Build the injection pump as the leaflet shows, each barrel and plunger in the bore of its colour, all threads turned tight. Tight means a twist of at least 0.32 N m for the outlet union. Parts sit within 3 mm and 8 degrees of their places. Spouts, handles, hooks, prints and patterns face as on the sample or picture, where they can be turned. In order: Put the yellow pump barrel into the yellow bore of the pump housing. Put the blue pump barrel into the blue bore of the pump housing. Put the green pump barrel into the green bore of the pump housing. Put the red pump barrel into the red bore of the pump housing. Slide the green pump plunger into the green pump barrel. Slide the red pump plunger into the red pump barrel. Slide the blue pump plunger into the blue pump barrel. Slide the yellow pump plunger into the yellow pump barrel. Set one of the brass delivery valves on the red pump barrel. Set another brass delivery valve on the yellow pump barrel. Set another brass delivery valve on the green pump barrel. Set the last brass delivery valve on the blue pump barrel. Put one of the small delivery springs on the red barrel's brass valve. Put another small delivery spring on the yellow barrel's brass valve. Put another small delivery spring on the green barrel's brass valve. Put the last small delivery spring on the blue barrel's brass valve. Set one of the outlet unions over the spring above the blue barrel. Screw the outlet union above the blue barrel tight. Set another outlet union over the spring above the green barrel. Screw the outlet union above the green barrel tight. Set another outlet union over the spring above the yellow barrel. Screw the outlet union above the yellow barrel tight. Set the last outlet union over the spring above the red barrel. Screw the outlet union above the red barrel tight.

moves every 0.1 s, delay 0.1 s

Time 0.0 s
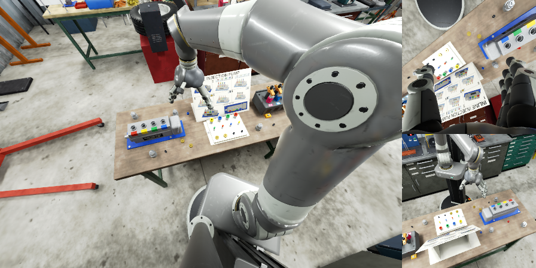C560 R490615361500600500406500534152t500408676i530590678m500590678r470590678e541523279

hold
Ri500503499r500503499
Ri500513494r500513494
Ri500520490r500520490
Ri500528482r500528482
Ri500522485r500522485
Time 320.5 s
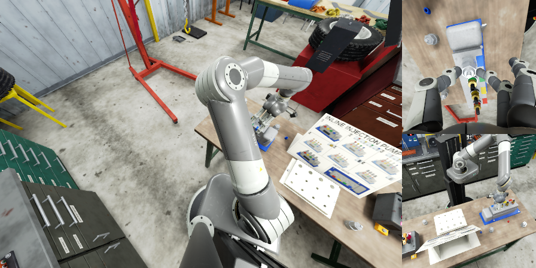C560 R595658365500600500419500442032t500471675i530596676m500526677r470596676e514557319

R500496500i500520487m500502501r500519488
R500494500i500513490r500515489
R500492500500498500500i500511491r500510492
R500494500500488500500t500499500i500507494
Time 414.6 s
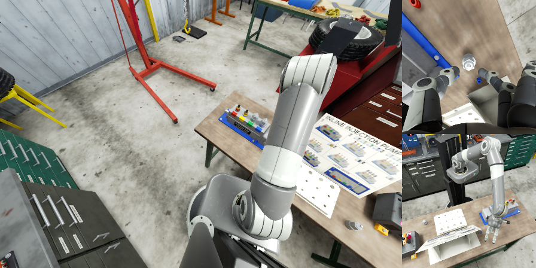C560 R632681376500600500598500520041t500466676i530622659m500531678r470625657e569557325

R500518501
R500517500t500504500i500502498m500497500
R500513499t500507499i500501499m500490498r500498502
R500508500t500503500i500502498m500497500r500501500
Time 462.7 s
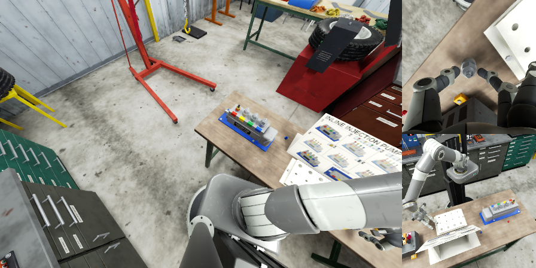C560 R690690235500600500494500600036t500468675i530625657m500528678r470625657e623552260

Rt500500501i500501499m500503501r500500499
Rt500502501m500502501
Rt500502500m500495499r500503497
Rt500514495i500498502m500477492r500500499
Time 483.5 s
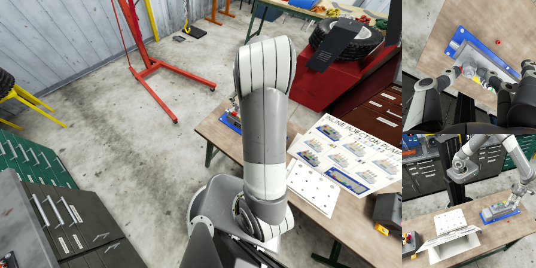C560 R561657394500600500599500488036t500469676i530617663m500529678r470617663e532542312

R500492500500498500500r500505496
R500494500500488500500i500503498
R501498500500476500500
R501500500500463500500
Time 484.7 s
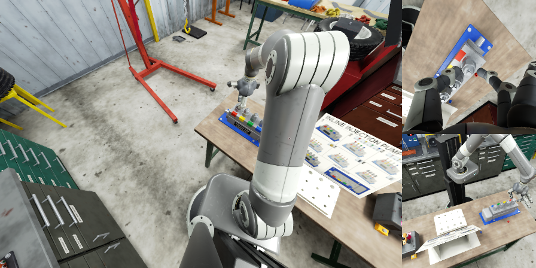C560 R561655394500600501498499600036t500469676i530625657m500529678r470625657e547538309

R501500500499447500500
R500500500500446500500e510499499
R500500500500446500500
R499500499500448500500
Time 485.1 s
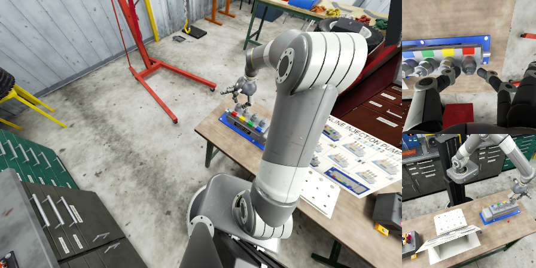C560 R561655394500600500425500566036t500469676i530625657m500529678r470625657e553538308

R501500500500449500500
R501500500500449500500
R500500500500449500500
R500500500500449500500
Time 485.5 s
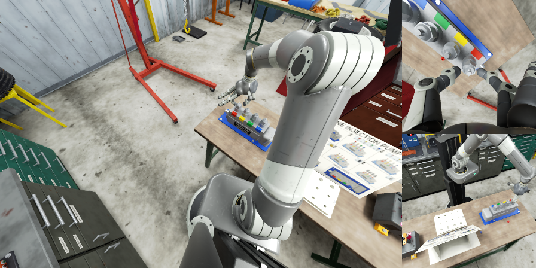C560 R561655394500600500400500492036t500469676i530625657m500529678r470625657e559538308

R500500500500449500500
R500500500500455500500
R500500500499464500500
R499503500499477500500
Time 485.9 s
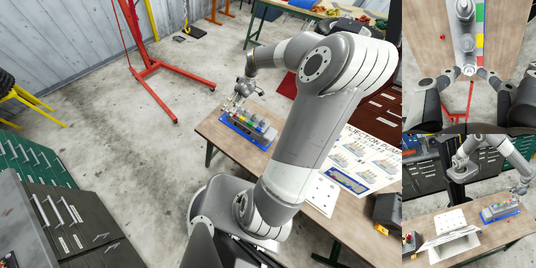C560 R561655394500600500431500428036t500469676i530625657m500529678r470625657e564538307

R500507500500491500500t500501500m500499500
R500508500t500505500m500495500
R500505500
R500503500t500505500m500495500
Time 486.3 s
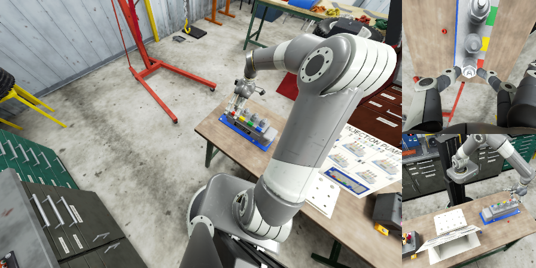C560 R561658394500600500442500419032t500471676i530625657m500526678r470625657e566540309

Rt500505500m500500501
R500501500500508500500t500501500m500498500
R500501500500520500500t500511496i500497502m500481493r500498502
R500501499500533500500t500521491i500494505m500466484r500494505
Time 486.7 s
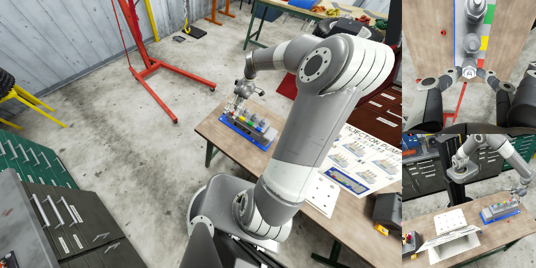C560 R561658394500600500434500424028t500474676i530625657m500525678r470624657e566540309

R500501499500544500500t500527487i500492507m500458478r500491508
R500500500500551500500i500492506m500460479r500491507e484498501
R500499499500554500500t500527488i500492506m500459479r500492506
R500499499500554500500i500492506r500492506
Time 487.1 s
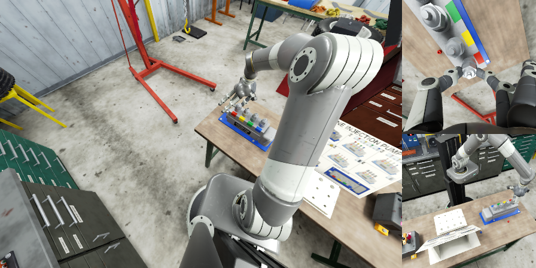C560 R561659394500600500401500484024t500476675i530616664m500523677r470615665e561539309

R500499500500554500500i500492505r500492505
R499499500500554499500i500492505r500492505
R499499500500554499500i500493505r500496503
R499499500500554500500i500492504r500494503
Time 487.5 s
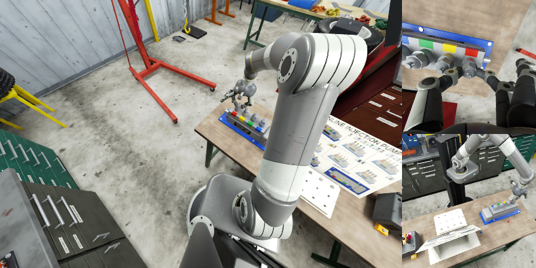C560 R561659394500600500416500554024t500476675i530607670m500523677r470607671e555539310

R499499500500554500500i500494503r500496502
R499499500500554500500i500499500r500501499
R499499500500554500500i500497501e481501501
R500499500500554500500
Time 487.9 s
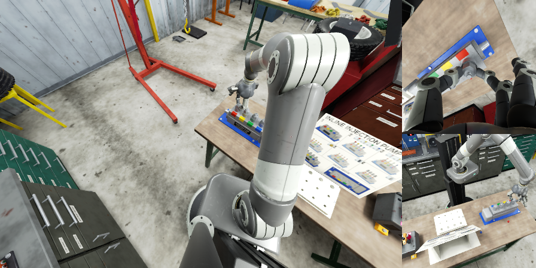C560 R561659394500600500494500600024t500476675i530601674m500523677r470599675e549539310

R500499501500554499500
R500499501500554499500i500496502
R500499501500554500500
R500499501500554500500
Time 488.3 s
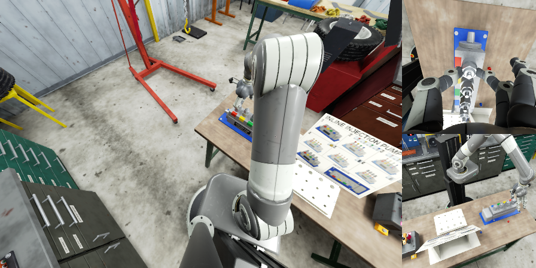C560 R561659394500600500570500572024t500476675i530597675m500523677r470603674e541540311

R500499501500554500500
R500499501500548500500
R500499501500538500500
R501499501500524500500
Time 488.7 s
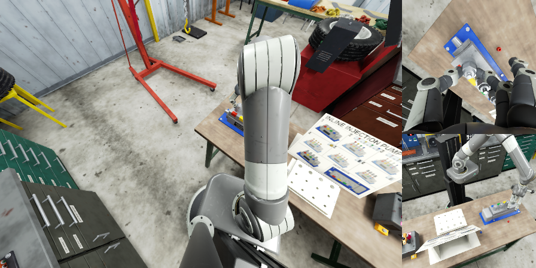C560 R561659394500600500600500503024t500476675i530595676m500523677r470603674e534542312

R501499501500510500500
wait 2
Rt500520492m500468486r500504497
R501498500t500507498m500488497r500502499
Rt500499500m500501500r500501500
